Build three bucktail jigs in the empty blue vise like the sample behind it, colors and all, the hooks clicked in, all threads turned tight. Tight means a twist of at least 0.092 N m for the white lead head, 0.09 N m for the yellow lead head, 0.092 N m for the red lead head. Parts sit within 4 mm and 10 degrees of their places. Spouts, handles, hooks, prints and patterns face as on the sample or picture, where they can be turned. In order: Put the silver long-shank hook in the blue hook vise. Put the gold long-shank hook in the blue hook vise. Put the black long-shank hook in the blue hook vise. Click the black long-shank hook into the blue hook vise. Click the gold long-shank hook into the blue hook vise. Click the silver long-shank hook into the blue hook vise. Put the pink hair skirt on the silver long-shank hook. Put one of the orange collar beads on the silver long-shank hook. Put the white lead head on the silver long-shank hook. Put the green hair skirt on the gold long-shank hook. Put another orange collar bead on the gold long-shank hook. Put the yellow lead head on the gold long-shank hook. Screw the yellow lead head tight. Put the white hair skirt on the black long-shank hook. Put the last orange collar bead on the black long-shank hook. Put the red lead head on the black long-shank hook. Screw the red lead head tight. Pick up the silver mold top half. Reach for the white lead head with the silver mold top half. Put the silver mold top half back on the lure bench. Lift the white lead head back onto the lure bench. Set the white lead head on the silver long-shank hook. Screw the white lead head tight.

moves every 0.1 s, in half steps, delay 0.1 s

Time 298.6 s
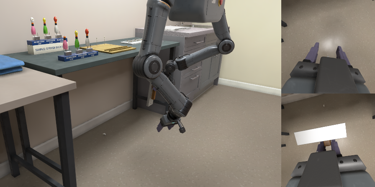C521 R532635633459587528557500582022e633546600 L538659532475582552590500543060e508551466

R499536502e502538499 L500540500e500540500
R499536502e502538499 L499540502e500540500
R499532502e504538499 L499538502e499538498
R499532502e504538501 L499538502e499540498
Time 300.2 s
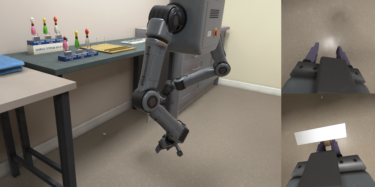C521 R532671633459587528557500582022e633582600 L538695532475582552590500543060e508587466

R499516502e504522501 L499520502e497524497
R499508502e500514500 L499514502e500514500
hold
hold
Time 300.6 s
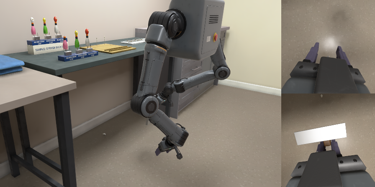C521 R532674633459587528557500582022e634587600 L538698531475582551590500543060e507592465

hold
hold
R500498500 L499502502
R499504502e502506501 L499508502e500508500
R499516502e502518501 L499520502e500520500
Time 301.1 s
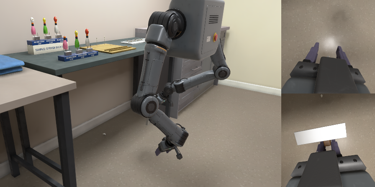C521 R532674633459587528557500582022e634587600 L538699532475582552590500543060e507592465

R499526502e502530501 L500532500e501532498
R500534500e502538499 L500540500e500538500
R500544500e500542500 L500548500e503542503
R500548500e498542499 L499552502e505544504
